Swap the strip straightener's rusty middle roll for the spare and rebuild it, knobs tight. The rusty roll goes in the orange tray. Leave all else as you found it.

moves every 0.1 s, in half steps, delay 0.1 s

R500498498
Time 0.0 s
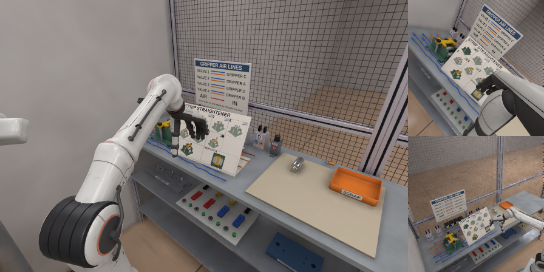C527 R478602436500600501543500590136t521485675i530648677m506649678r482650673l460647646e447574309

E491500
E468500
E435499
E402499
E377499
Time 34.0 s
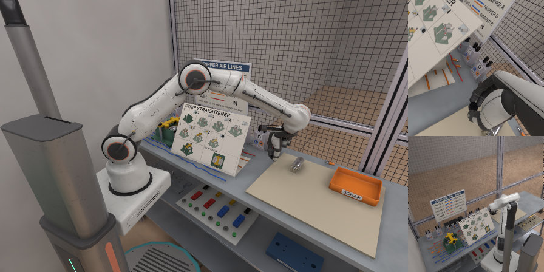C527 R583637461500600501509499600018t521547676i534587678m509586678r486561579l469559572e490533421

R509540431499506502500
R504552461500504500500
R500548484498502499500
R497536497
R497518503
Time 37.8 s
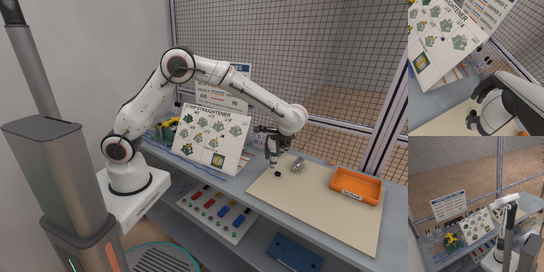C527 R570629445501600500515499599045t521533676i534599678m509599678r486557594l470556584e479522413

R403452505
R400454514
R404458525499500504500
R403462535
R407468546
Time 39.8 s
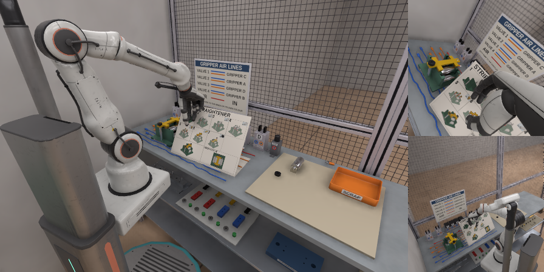C527 R475602502501600499529501596045t521533676i534599678m509599678r486557594l470556584e406504397

R430496548502514501500
R432500547503514500500
R434502549504512501500
R435506550503514503500
R436510553502514501500
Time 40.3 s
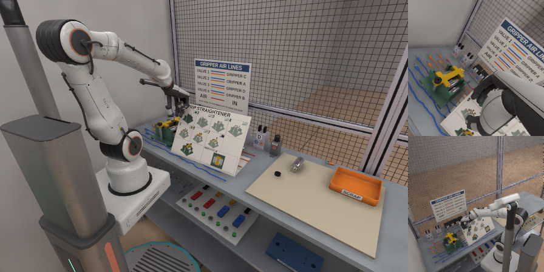C527 R456602515501600500542500591045t521533676i534599678m509599678r486557594l470556584e413505391

R434516554502516501500
R433524559502518501500
R432530563502518501500
R432536566502520501500
R438538563502520501500
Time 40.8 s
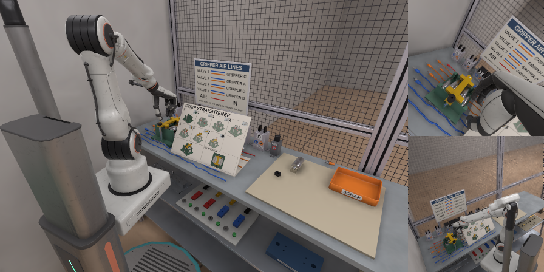C527 R438608532501600499557500582044t521533676i534599678m509599678r486557594l470556584e422501406

R450532552502514501500
R466524536503510503500
R486512517503506503500
R497502503
hold
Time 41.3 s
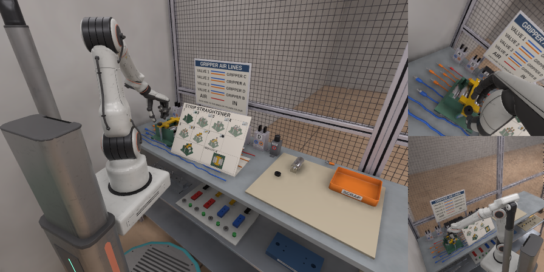C527 R427615543500600500566500575044t521533676i534599678m509599678r486557594l470556584e421502425

hold
hold
hold
hold
R501514498
R501532498
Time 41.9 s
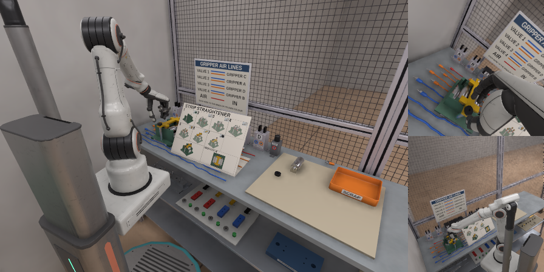C527 R427615543500600500565500576044t521533676i534599678m509599678r486557594l470556584e421501424

R501536498
R501528498
R500514497
R500504497
hold
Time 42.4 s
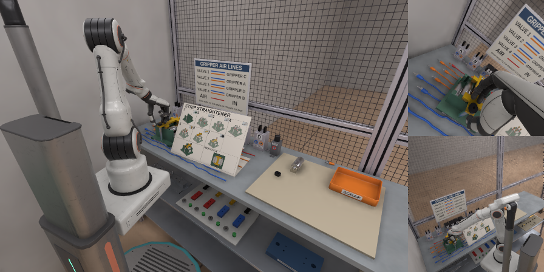C527 R427623543500600500565500576044t521533676i534599678m509599678r486557594l470556584e420502428

hold
Rt500504500i500496500m500495500
hold
Rt500504500i500496500
Rt500504500i500496500m500495500
Rt500504500i500496500
